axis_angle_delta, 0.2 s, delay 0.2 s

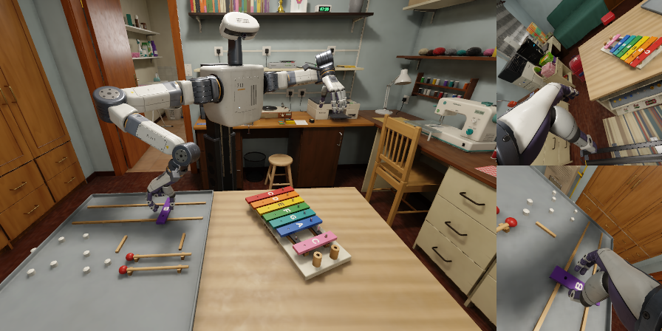R 261 -539 47, 0 0 -100, -65 -76 0, 38, tips 15 20 125, 23 73 125, 6 74 125, -10 40 66, -21 39 60. L 451 201 309, 0 0 -100, -88 48 0, 96, tips 15 12 123, 21 -106 124, 4 -106 125, -13 -107 122, -28 -104 102. Base. Camera 935 -762 533, -65 62 -45, 69 72 -1

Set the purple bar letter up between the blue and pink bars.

right position: 0.0 0.0 -0.7; rotation: -0.03 0.00 -1.00 0.1; gripper: 3.8; thumb: 0.0 0.0 0.0; ring: 0.0 0.0 -0.1; little: 0.1 -0.1 0.0
left position: 0.0 0.0 0.0
base: 0.0 0.0 0.0
